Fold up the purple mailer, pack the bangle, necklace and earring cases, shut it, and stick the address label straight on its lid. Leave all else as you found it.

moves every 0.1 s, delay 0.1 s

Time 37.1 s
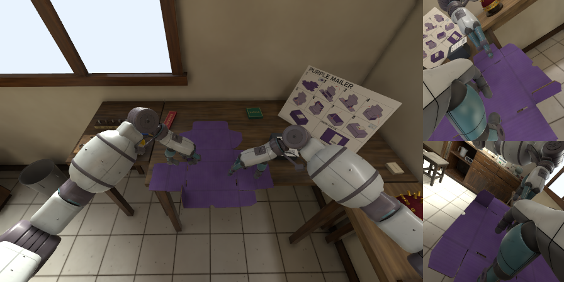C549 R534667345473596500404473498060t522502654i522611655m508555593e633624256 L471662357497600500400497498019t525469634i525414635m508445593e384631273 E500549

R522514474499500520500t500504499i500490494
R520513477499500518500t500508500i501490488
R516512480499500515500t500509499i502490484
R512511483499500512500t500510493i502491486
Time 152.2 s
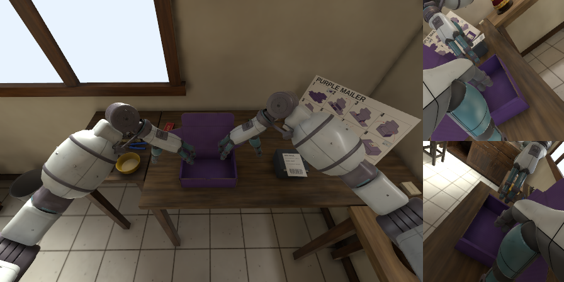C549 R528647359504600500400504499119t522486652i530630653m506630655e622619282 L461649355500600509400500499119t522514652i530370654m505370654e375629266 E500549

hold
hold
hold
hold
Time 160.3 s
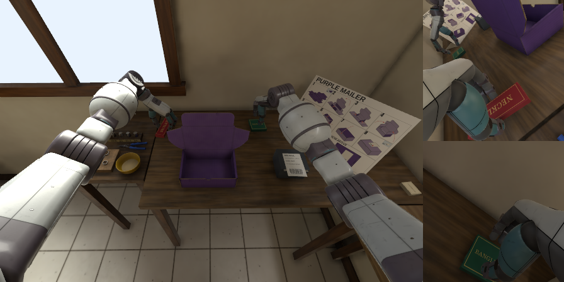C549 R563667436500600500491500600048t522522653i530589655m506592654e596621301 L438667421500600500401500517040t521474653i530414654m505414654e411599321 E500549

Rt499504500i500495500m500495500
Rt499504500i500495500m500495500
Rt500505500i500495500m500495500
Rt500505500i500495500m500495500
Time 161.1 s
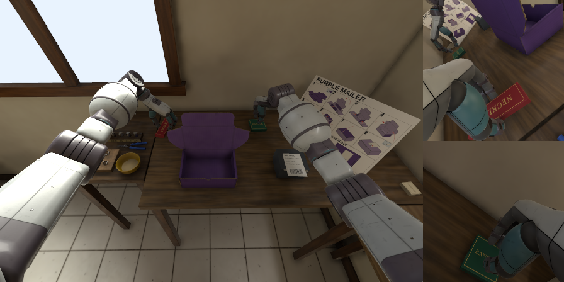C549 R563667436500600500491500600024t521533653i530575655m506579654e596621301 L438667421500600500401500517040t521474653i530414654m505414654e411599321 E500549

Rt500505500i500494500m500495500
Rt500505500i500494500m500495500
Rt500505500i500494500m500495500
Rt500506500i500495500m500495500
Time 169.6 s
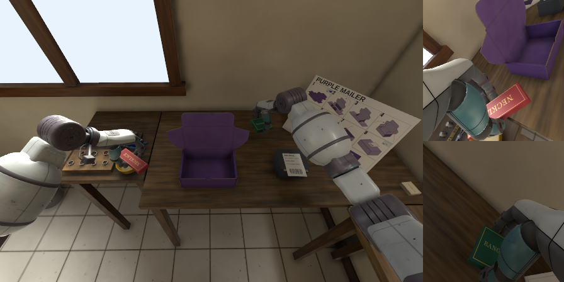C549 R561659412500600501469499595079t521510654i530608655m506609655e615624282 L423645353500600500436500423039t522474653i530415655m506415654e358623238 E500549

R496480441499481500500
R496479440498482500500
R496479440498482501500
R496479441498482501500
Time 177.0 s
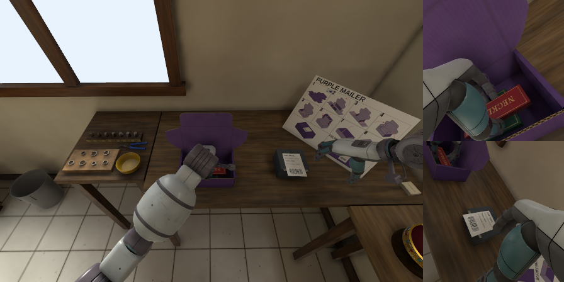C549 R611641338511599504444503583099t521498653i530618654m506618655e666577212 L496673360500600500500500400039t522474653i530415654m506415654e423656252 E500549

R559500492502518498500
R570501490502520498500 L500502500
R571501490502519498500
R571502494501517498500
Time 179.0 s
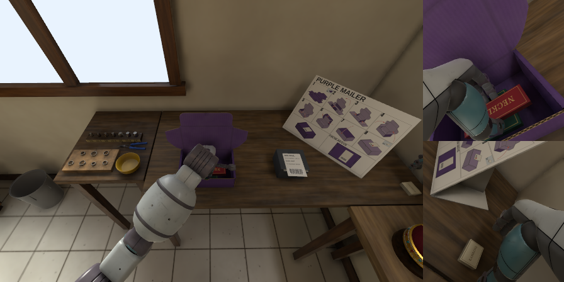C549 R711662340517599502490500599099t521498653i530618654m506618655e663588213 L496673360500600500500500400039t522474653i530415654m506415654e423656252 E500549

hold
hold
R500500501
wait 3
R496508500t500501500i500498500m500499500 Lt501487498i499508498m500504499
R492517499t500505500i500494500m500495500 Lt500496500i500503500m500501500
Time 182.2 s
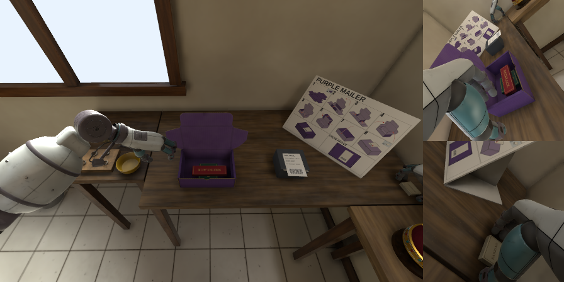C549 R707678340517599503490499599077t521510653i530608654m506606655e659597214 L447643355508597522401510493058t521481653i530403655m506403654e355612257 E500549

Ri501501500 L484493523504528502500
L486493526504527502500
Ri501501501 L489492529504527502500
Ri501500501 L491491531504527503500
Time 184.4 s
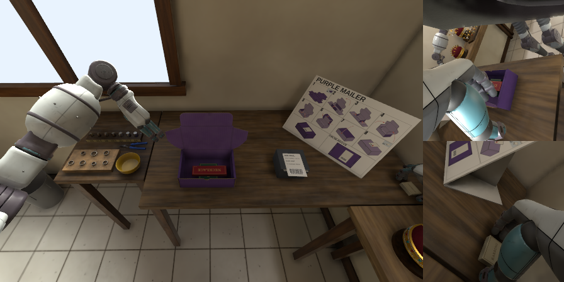C549 R707678340517599503490499599072t521512653i530606654m506604655e659597213 L438635379521595521428501569052t521478653i530406655m506405654e370605290 E500549

Rt500504500i500495500m500495500 Lt500496500i500505500m500504500
Rt500504500i500495500m500495500 Lt500499500i500501500m500500501
Ri500495500m500495500 Lt500494499i500504499m500502500
Rt500504500i500495500m500495500 Lt500499500i500501500m500502500
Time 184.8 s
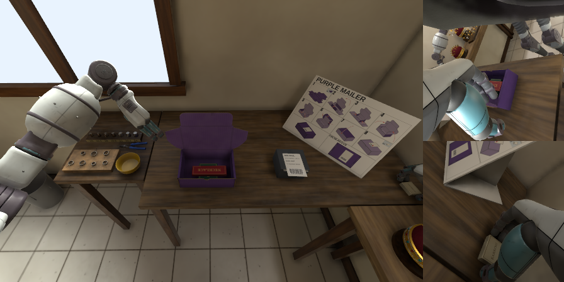C549 R707678339517599502490500599062t521517653i530600655m506598655e659596213 L438635379521595521428501569045t522474653i530410654m506408655e370605290 E500549

R500501500t500504500i500495500m500495500 Lt500497500i500503500
Rt500504500i500495500m500495500 Lt500492499i500506499m500504499
Rt500504500i500495500m500495500 Lt500500501i501500500m500501500
Rt500499500i500495500m500499500 Lt500503500i500498500
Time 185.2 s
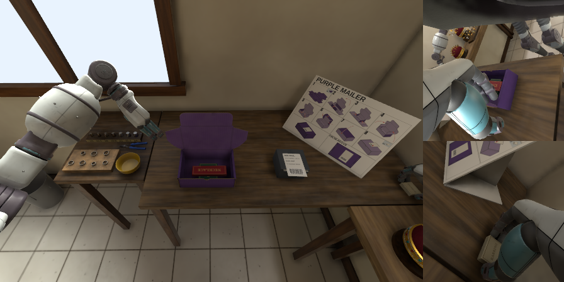C549 R707678339517599502490500599054t522520653i529596655m506593655e659596213 L438635379521595521428501569034t522468653i530415654m506412654e370605290 E500549

Ri500495500 Li500496501
R500499499i500495500 Lt500503500
R500497500i500495500
R500493500t500502500i501500500m500499500
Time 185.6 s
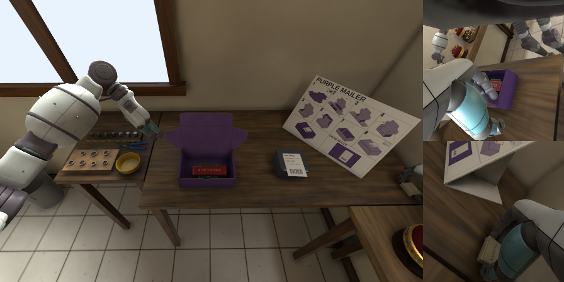C549 R707677339517599502490500599054t521518653i529591655m506592655e659596213 L438635379521595521428501569042t521473653i530411655m506411654e370605290 E500549

R500488501t500509499i500497499m500497499
R500484500t501516498i500493499m500495499
R500481500t501519497i500489498m500494498
R500481499m500494498e506487496
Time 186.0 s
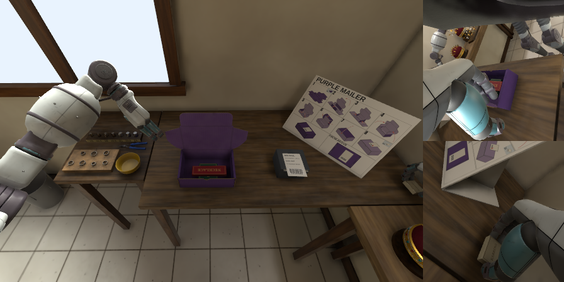C549 R707672339517599502490500599050t521521653i530591655m506591655e660593212 L438635379521595521428501569042t521473653i530411655m506411654e370605290 E500549

R500482500t501518497i500487497m500492498
R500489500
Ri499488498
hold
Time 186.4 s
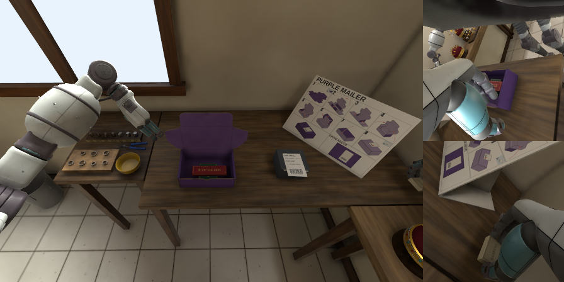C549 R707666339517599502490500599049t521521653i530590654m506590654e662590211 L438635379521595521428501569042t521473653i530411655m506411654e370605290 E500549

hold
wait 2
R500500499 L499500500
hold
hold
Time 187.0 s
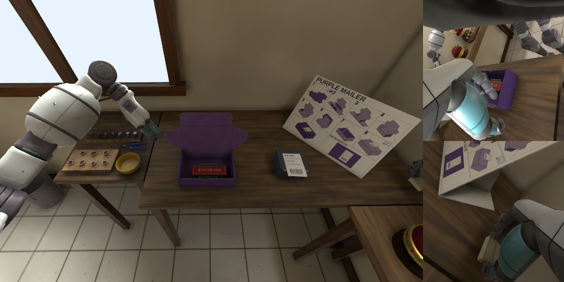C549 R707666339517599502490500599049t521521653i529590654m506590654e662590210 L438635379521595521428501569042t521473653i530411655m506411654e370605290 E500549

hold
R493487497
R486473494
R475459491
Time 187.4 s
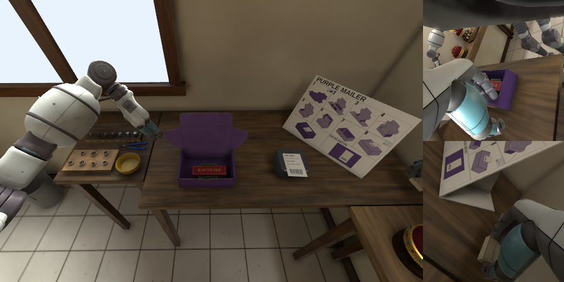C549 R704662338517599502490500599049t521521653i529590654m506590654e662588207 L438635378521595521428501569042t521473653i530411655m506411654e370605289 E500549

R466458489
R454462490 L500500499
R446471492
R441481494
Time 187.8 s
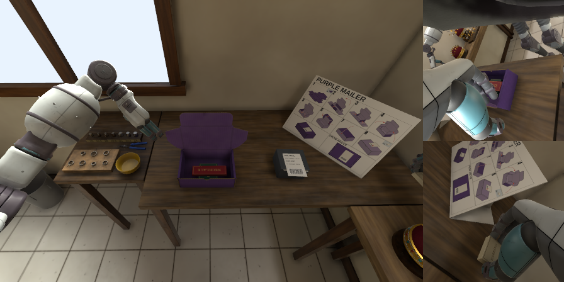C549 R688647334518598502490500599049t521521653i529590654m506590654e661586197 L438635378521595521428501569042t521473653i530411655m506411654e370605290 E500549

R438488496
R436492497e495506491
R436493498e497503495
R436494500e499502500
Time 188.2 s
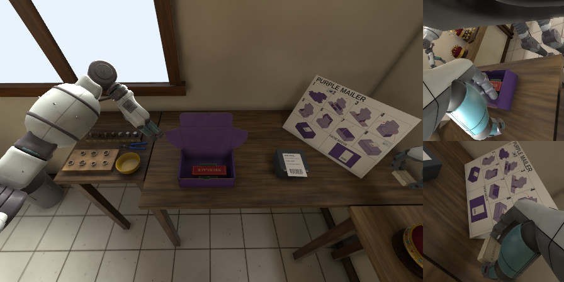C549 R662643333518598502490500599049t521521653i529590654m506590654e659589193 L438635379521595521428501569042t521473653i530411655m506411654e370605290 E500549

R436496502
R436498505
R436497507
R436499509
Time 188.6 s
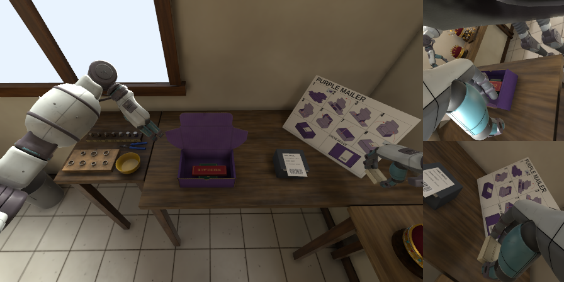C549 R637641334518598502490500599049t521521653i529590654m506590654e659590197 L438635379521595521428501569042t521473653i530411655m506411654e370605290 E500549

R437501510
R438501510
R439501510e505499539
R443500509e502503539
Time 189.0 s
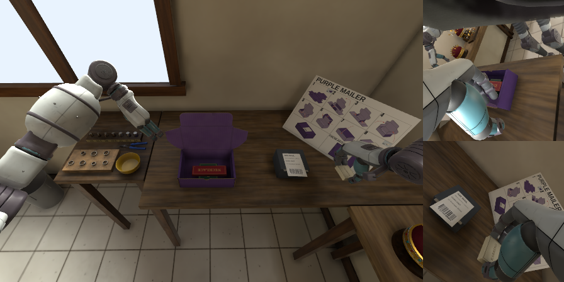C549 R612642338518598501490500599049t521521653i529590654m506590654e661591211 L438635379521595521428501569042t521473653i530411655m506411654e370605290 E500549

R448500509
R449501508
R445501509
R440502509
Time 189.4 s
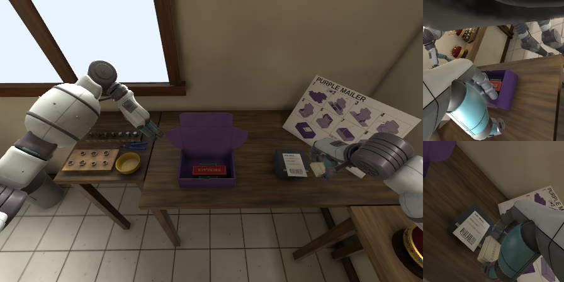C549 R593642340517598501490500599049t521521653i529590654m506590654e659597222 L438635379521595521428501569042t521473653i530411655m506411654e370605290 E500549

R437502510500496500500
R436502509500492500500
R436502509500486500500
R437504508500480501500
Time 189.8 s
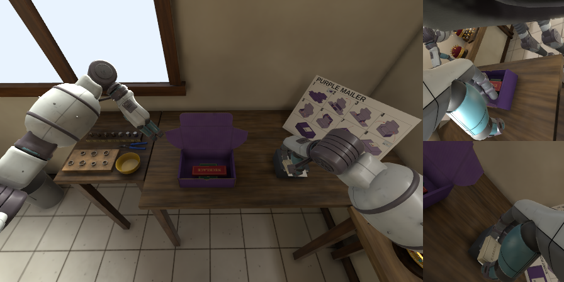C549 R568642344517598503483500599049t521521653i529590654m506590654e646615238 L438635378521595521428501569042t521473653i530411655m506411654e370605290 E500549

R441505507500475501500
R446506507500472501500
R450506506500470501500
R452506506500469501500
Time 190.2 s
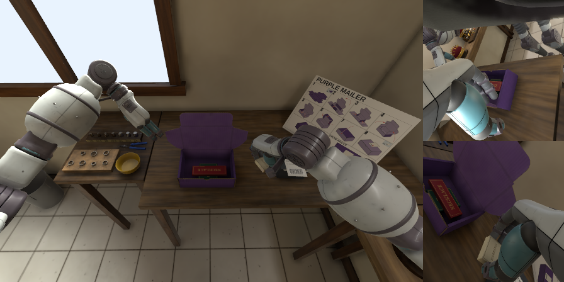C549 R542645348515598509446501584049t521521653i529590654m506590654e635623254 L438635379521595521428501569042t521473653i530411655m506411654e370605290 E500549

R453506506500469501500
R453506506500470501500
R453506506500470502500
R453506506500469502500
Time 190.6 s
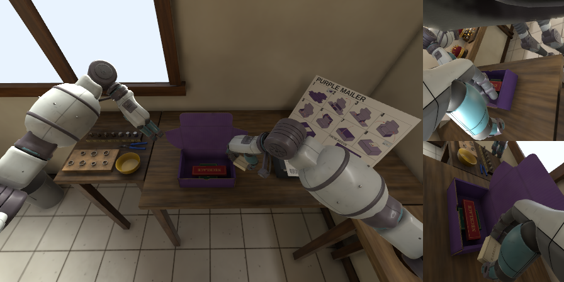C549 R523647350510598515416501554049t521521653i529590654m506590654e628623266 L438635379521595521428501569042t521473653i530411655m506411654e370605290 E500549

R453506506500469501500
R453507506499470501500
R455513507499471501500
R461521508499475501500
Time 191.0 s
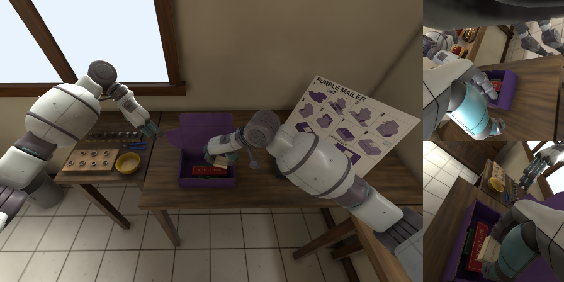C549 R504650353503598517401501515049t521521653i529590654m506590654e617623281 L438635379521595521428501569042t521473653i530411655m506411654e370605290 E500549

R475531509500484501500
R488536508500492501500
R498533505
R500526503
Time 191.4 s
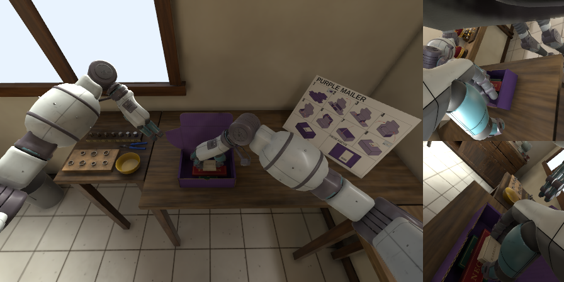C549 R497662356500599517400500499049t521521653i529590654m506590654e611625284 L438635378521595521428501569042t521473653i530411655m506411654e370605290 E500549

R501521501
R500517500
R500510500
hold
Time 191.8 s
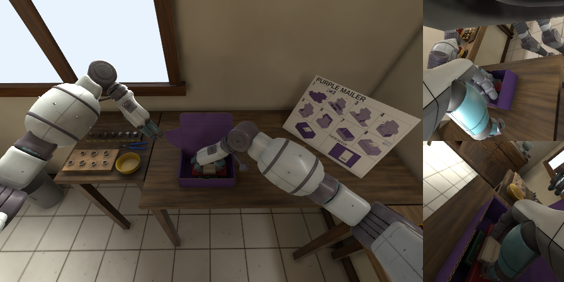C549 R496669357499598518400499499049t521521653i529590654m506590654e610628282 L438635379521595521428501569042t521473653i530411655m506411654e370605290 E500549

R501505500
hold
Rt501517497i500490498m500495499
R501503500t501508499i500495499m500498499
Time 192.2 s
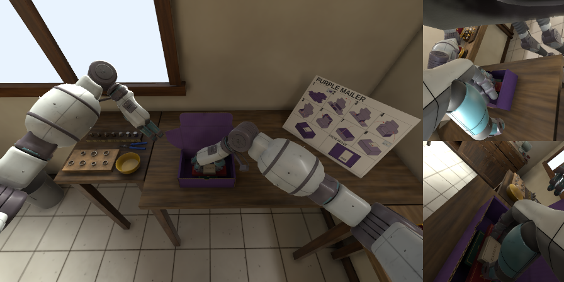C549 R496669356499598518400499499049t521520653i529590654m506590654e610628282 L438635379521595521428501569042t521473653i530411655m506411654e370605290 E500549

R501501500t500499500i500501500m501500500
Rm500501500
R500500501i500501500
Rt501500500i500501500m500501500
Rt500499500i500503500m500502500
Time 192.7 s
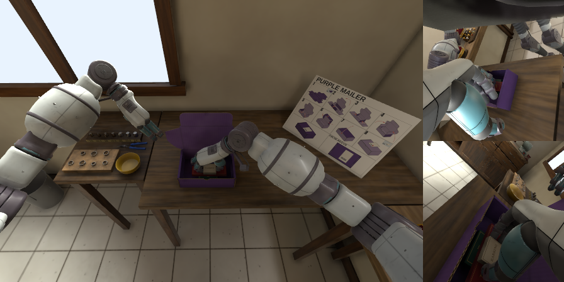C549 R496669356499598518400499499053t521518653i529591654m506591654e610628282 L438635378521595521428501569042t521473653i530411655m506411654e370605290 E500549

R500495500t500495500i500508500m500507500
R500488499t500492500i501513500m500510500
R501476497t500494500
R502467495t500499500i501504500
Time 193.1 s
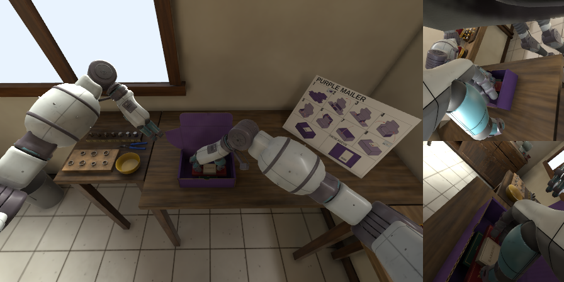C549 R497666356500598518400500499067t521513653i529601654m506599654e610627283 L438635378521595521428501569042t521473653i530411655m506411654e370605290 E500549

R511461498500496500500e509487507
R524460504501490500500
R540466513502484501500
R551476520503480501500
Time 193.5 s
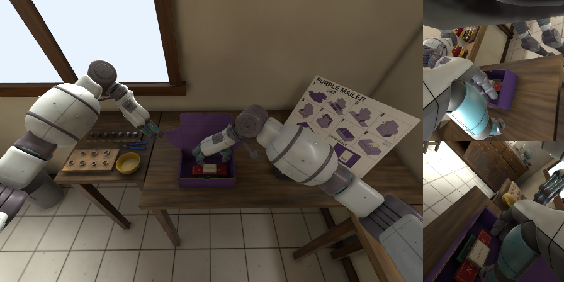C549 R505649357497598520401499487069t521513653i530603654m506602654e617619286 L438635379521595521428501569042t521473653i530411655m506411654e370605290 E500549

R557483525503478502500
R558484526503477502500
R557484526502477501500
R557484526503477501500
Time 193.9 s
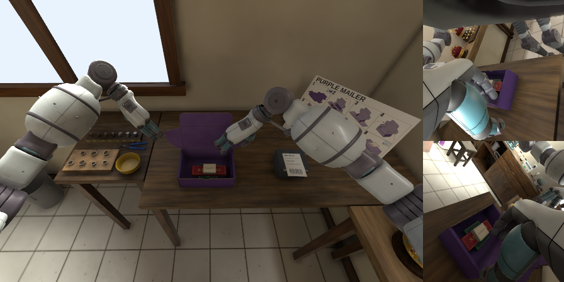C549 R527642367488597522409498458069t521513653i530602654m506602654e626609288 L438635379521595521428501569042t521473653i530411655m506411654e370605290 E500549

R553485525503479501500
R549486522502481501500
R540489518502484500500
R532491514502488500500
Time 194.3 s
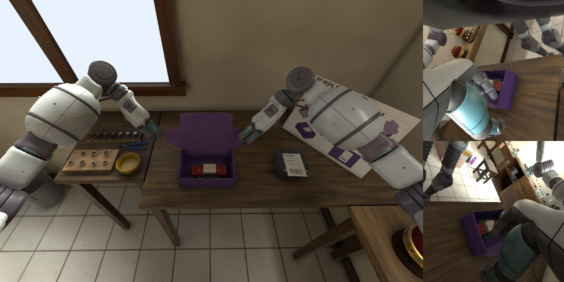C549 R546636376479595521424498435069t521513653i530602654m506602654e628602291 L438635379521595521428501569042t521473653i530411655m506411654e370605290 E500549

R519495509501492500500
R509498504
hold
hold
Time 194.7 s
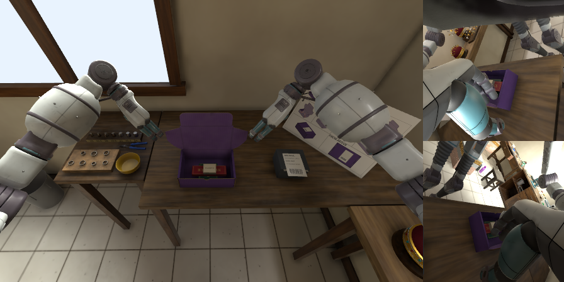C549 R551635378477595521429498430069t521513653i530602654m506602654e628601293 L438635379521595521428501569042t521473653i530411655m506411654e370605290 E500549

hold
R489505500t500504500i500497500m500498500 L511504500
R478509500t500507500i500494500m500494500 L522508500
R469510500499501499500t500510500i500491500m500491500 L531509500
R468506501t500511500i500489500m500489500 L532506501500499500500
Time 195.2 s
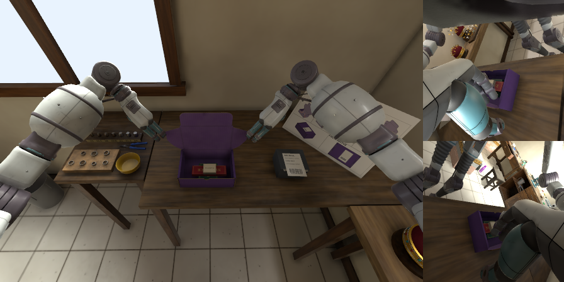C549 R545637378478595521429499430061t521517653i530598654m506598654e625603295 L443637379521595521428501569042t521473653i530411655m506411654e373607292 E500549

R466503501500502500500t500503500i500498500m499500500 L533502501
R466501499t500498500i500501500m500500501 L533501500500498500500
R468500499500502500500t500499500i500499500m500499500 L532499499500498500500
R470499499500505500500t500499500i500499500m500499500 L530499498500495500500
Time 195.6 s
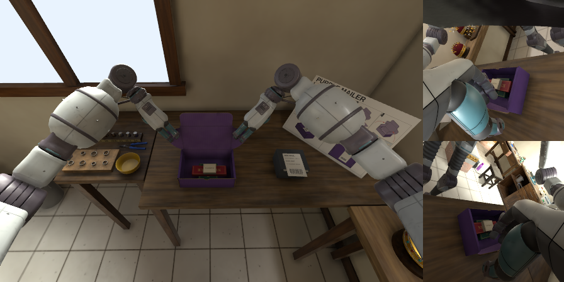C549 R532638378479596521427499431052t521522653i530594654m506594655e618606299 L456638379521596521426501568042t521473653i530411655m506411654e379610295 E500549

R479500496500518500500t501507499i500496500m500498499 L521500496500482500500
R487500492501533500500t500501500i500500501m500499500e519509475 L513501492500468500500
R493499487501540500500i500501500m500500501 L508500488500460500500
R492498485501540500500t500505500i500497500m500498500 L509497486501460499500
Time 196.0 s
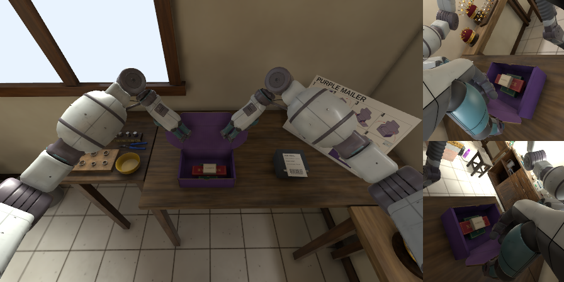C549 R525639377486596524413500450046t521525653i530591654m506592654e619608295 L464639377514596525413500549043t521474653i530411655m506411654e379613290 E500549

R489499487501538501500t502514498i500492498m500496499 L512498488501462499500
R486500491501535501500t503519497i499489498m500495498 L514500491501465499500
R483500493501529501500t502515497m500496499 L516500493501471499500t502498500
R482500494501523500500t501511498m500496500 L518500494500477500500t502497500
